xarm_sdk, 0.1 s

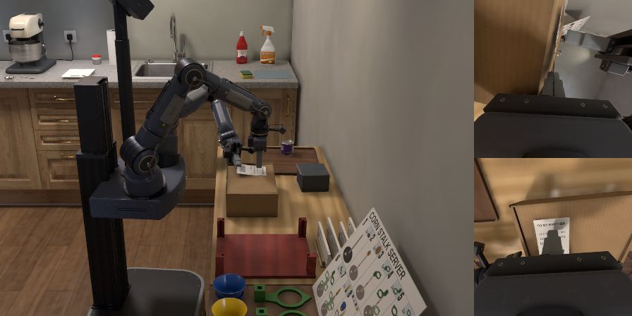R 481 -15 125, 0 0 -100, 8 -100 0, 0. L 398 5 109, 24 -96 -14, 15 -10 98, 0. Base. Camera 527 -1899 938, -6 92 -39, 100 7 0
right.set_servo_cartesian([480.6, -14.8, 125.3, 179.9, 0.0, 4.5])
right.set_gripper_position(0)
left.set_servo_cartesian([398.1, 4.7, 109.4, 98.0, 6.9, 14.8])
left.set_gripper_position(2)
base.move(0.0, 0.0, 0.0)

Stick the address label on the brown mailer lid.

right.set_servo_cartesian([481.1, -14.9, 110.4, 179.9, -0.1, 4.5])
left.set_servo_cartesian([398.0, 4.6, 109.5, 98.0, 6.9, 14.8])
left.set_gripper_position(0)
base.move(0.1, 0.1, 0.0)
